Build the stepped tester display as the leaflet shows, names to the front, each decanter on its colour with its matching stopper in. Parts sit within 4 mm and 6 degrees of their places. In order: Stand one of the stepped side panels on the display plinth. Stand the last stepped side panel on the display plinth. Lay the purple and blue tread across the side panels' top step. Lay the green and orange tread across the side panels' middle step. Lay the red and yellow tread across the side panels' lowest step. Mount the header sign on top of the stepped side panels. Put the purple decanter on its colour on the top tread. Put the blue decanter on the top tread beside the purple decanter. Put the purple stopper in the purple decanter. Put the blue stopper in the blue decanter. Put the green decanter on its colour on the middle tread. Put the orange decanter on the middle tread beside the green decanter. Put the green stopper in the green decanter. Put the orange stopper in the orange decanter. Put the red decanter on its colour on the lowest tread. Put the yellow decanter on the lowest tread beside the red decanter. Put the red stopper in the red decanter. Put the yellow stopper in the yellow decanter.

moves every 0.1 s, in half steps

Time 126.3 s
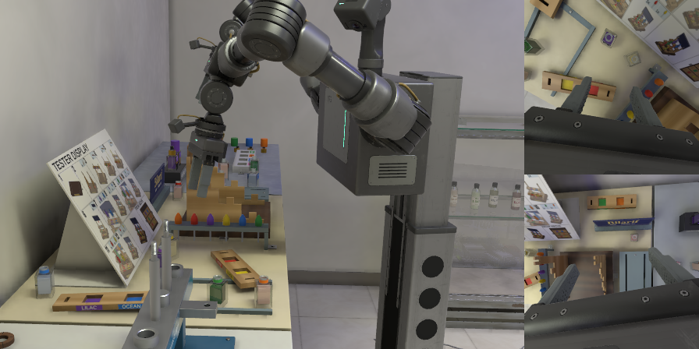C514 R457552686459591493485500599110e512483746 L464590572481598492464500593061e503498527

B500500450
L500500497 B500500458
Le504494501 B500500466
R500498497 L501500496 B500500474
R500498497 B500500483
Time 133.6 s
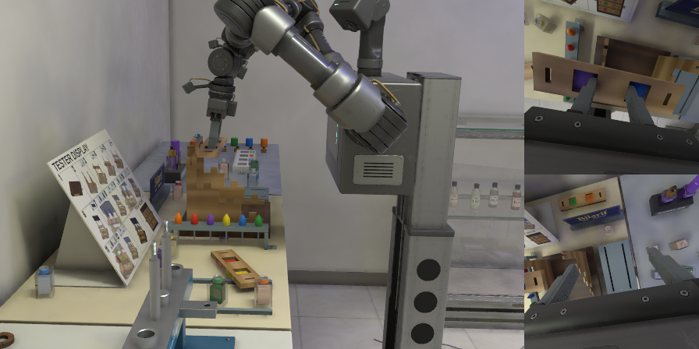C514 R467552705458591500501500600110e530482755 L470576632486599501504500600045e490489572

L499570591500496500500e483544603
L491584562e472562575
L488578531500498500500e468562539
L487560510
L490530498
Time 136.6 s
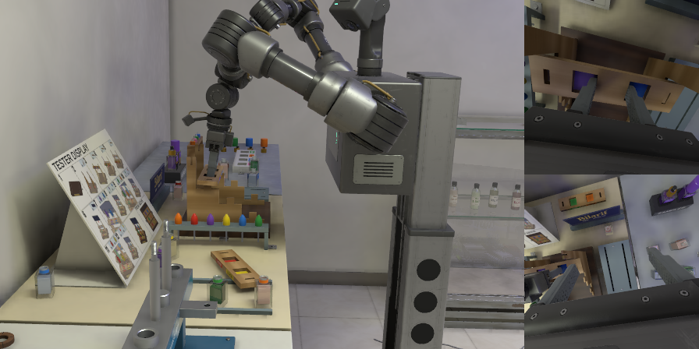C514 R467552705458591500501500600110e530482755 L467598646488599502501499600045e482506588

L500508500506502489500
L500506500506500492500
L500506500503500494500
L500506500501500496500
L500508500
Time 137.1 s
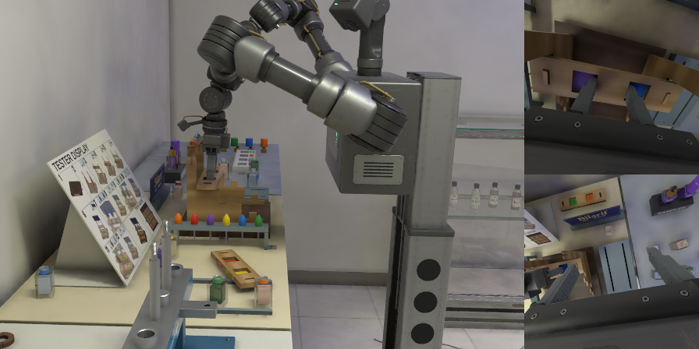C514 R467552705458591500501500600110e530482755 L467600646495600505502495600045e480508585

hold
hold
hold
hold
R494484497 L501502499501500499516
R489474494 L501498499
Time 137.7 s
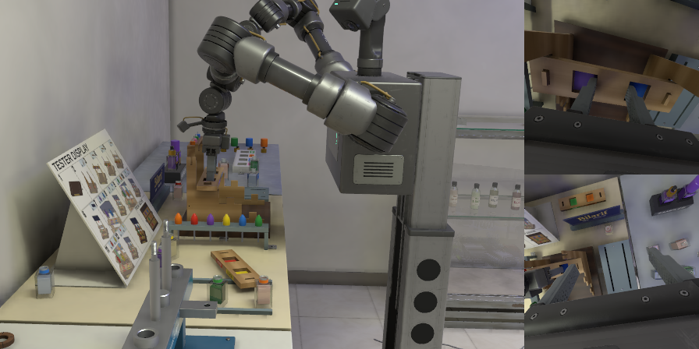C514 R467552705458591500501500600110e530482755 L467601646495600505502495600047e480509586

R472486488500500497500 L500478497
R456514481 L499454490501500501500
R437546475500502494500 L498432466501500504500
R424568471500502494460 L498426435500500508500
R417580466500502494460e411528452 L498430407500498511500
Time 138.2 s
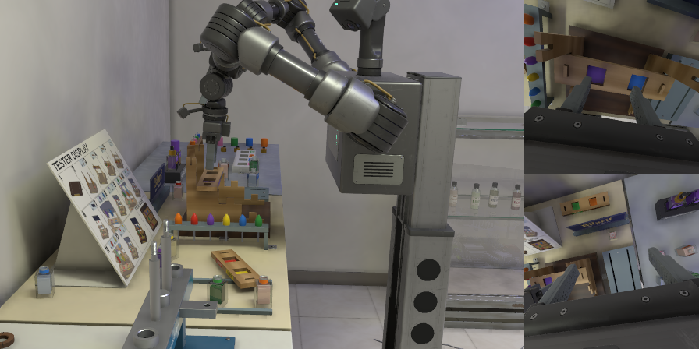C514 R455557700462592501501500600110e518483748 L467589640492600505502495600061e483501578

R414584464500500494460e410534448 L497438388498498513500
R411586464500500494463e410540445 L499442378497498514500
R413586465500500494500 L499444378498500516500e542452389
R411588466499502496500 L497442380498500516500e551458386
R411588466499502496500e416578448 L497442380497500514500e555466388
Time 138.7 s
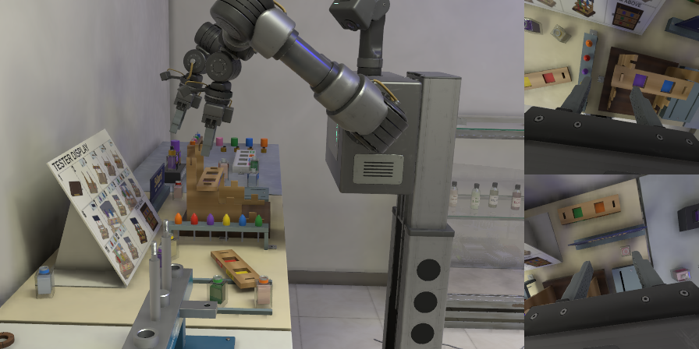C514 R433578692467594501502500600062e497494734 L467575612479598505502496600061e492489550

R411588466500502494500e419582445 L499442378497498514500e561474390
R411588466500502494500 L499442378497498514500e578468393
R411586464500500494500 L497442380497498514500e589468399
R413584465499500496500e439586420 L500442380497500514500e589482402
R413584465499500496500e444596414 L500440383498500516500e583498402
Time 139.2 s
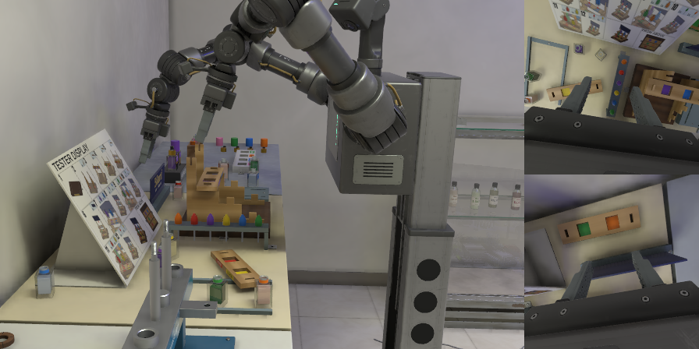C514 R412599683473596501503500600062e479513717 L466560582467594503501498600061e511483524

R416588468499502496500e450604403 L499444387497498514500
R427590471500502497500e462608403 L498456404497498511500
R444590480500500497500 L498472424498498510500e560504450
R466574488500500500500 L499492456499500507500e540500472
R484554496 L500508480
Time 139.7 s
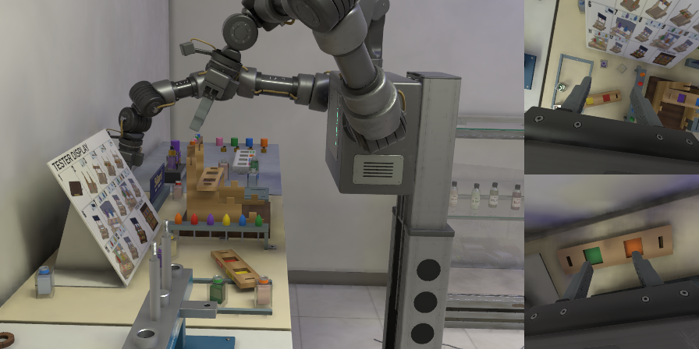C514 R396621677477597501504500600062e471538695 L466551560458591502501499600061e527484507

R496528501 L501510496
hold
R499502501500500500500
hold
hold
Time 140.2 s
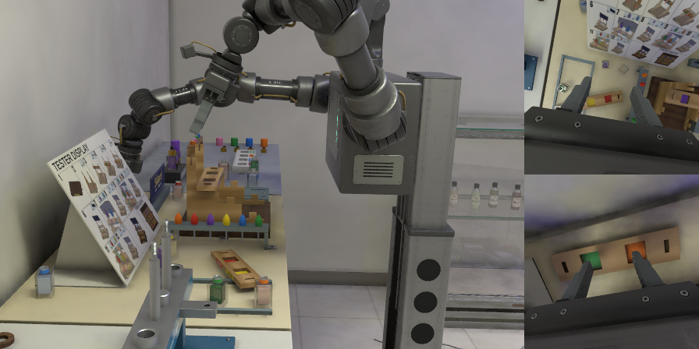C514 R395624677476597501504500600062e470541694 L466553560458591501501499600061e527485506

L501500501
R501506501
R499520501
R499532501
R499534501
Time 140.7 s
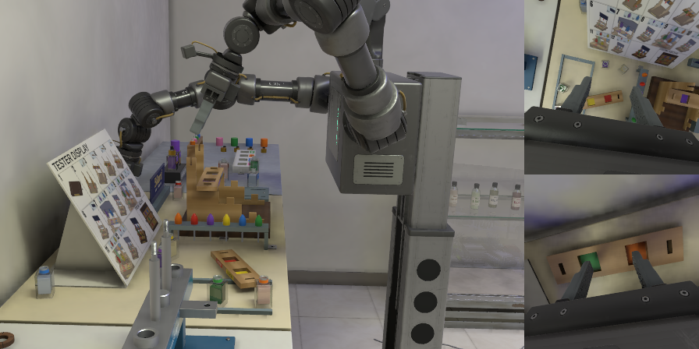C514 R395628677476597501504500600062e470544694 L466553560458591501501499600061e527485506

R499524501500500500460
R500512500500500500460
R500502500500500503460
R501498501501500501460 L500500500
R501498501500500500490
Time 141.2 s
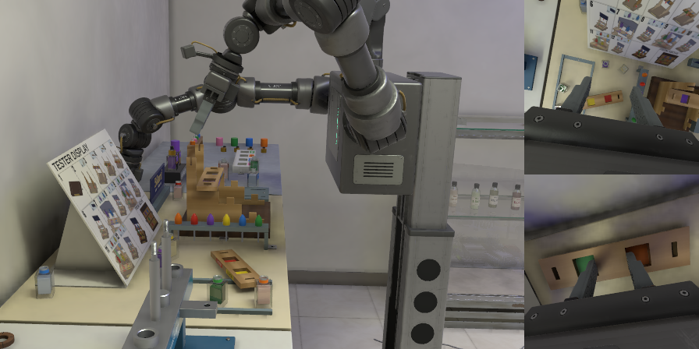C514 R395631677476597501504500600046e470546694 L466553560458591501501499600061e527485506

R500500500500500500490
R500486500500500500490
R500462500
R503428500
R509400497
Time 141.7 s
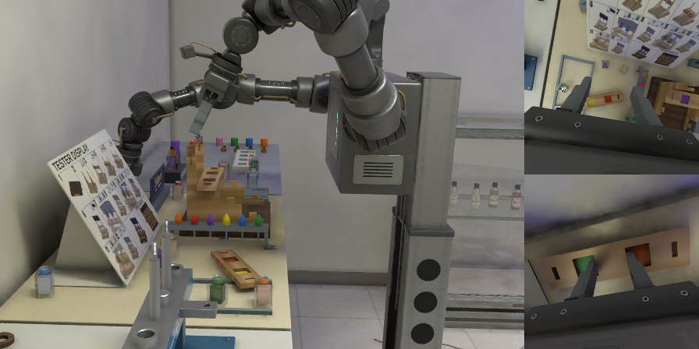C514 R395624677476597501504499600046e470541695 L466553560458591501501499600061e527485506

R518380493
R530374490
R543374486
R554380481
R568390475
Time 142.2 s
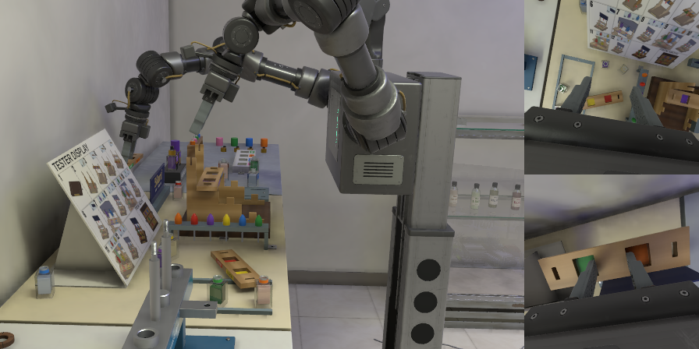C514 R403595674475597501504499600046e475518701 L466553560458591501501499600061e527485506

R582402473
R597416467e542418540
R607430463499498499500e548416532
R616446459e549424527
R622460459e546434519
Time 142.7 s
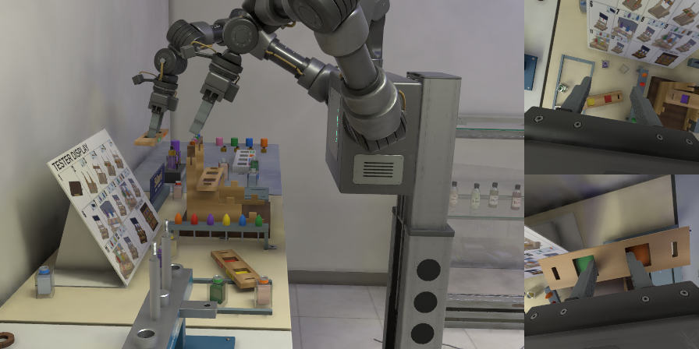C514 R427575666475597501503500600046e485498710 L466553560458591501501499600061e527485506

R626472458e544440513
R628484456e537450506
R628496456e527466499
R628506456500498497500e519476490
R625520456e509484480
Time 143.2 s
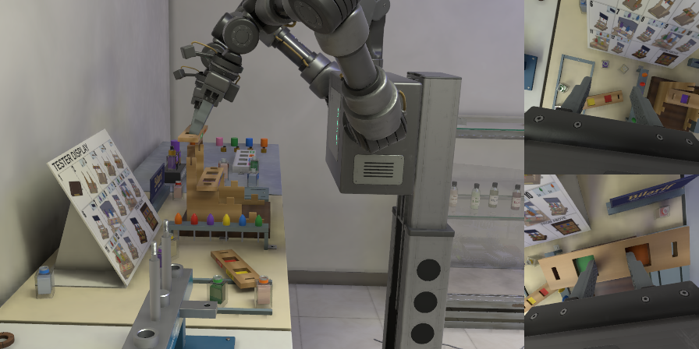C514 R457571656475597501502500600046e494487712 L466553560458591501501499600061e527485506

R621538455e500492466
R607562460e485508453
R591588464e470528440
R567608474e456550434
R538614482e450566440
